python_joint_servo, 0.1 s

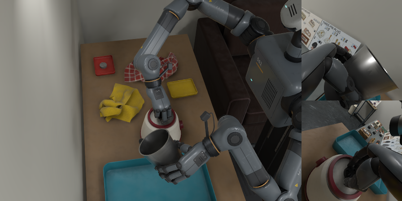R joints 105 61 -114 93 -26 50 99, 516 -42 157, 1 -1 -100, -16 99 -1, 27, tips 16 24 124, 25 67 125, 6 67 124, -14 43 56. L joints 25 39 -5 133 19 -94 101, 588 244 311, 61 -49 -62, -62 -78 1, 90, tips 16 24 117, 27 -83 125, 6 -82 126, -16 -83 122. Torso joints 590. Camera 769 744 1241, -16 -62 -77, -97 24 1
right.servo_j([1.829, 1.060, -1.991, 1.625, -0.452, 0.872, 1.729])
right.gripper.move(0.027)
right.move_thumb(0.016, 0.024, 0.124)
right.move_index(0.025, 0.067, 0.125)
right.move_middle(0.006, 0.067, 0.124)
right.move_ring(-0.014, 0.043, 0.056)
left.servo_j([0.443, 0.678, -0.084, 2.320, 0.328, -1.640, 1.757])
left.gripper.move(0.090)
left.move_thumb(0.016, 0.024, 0.117)
left.move_index(0.027, -0.083, 0.125)
left.move_middle(0.006, -0.082, 0.126)
left.move_ring(-0.016, -0.083, 0.122)
torso.move(0.590)

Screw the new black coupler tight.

right.servo_j([1.928, 1.133, -2.096, 1.772, -0.521, 0.608, 2.069])
right.gripper.move(0.011)
right.move_thumb(0.019, 0.047, 0.117)
right.move_index(0.024, 0.054, 0.121)
right.move_middle(0.006, 0.057, 0.121)
left.servo_j([0.446, 0.677, -0.084, 2.318, 0.330, -1.641, 1.759])
left.gripper.move(0.075)
left.move_thumb(0.016, 0.001, 0.125)
left.move_index(0.025, -0.057, 0.120)
left.move_middle(0.006, -0.066, 0.122)
left.move_ring(-0.017, -0.077, 0.121)
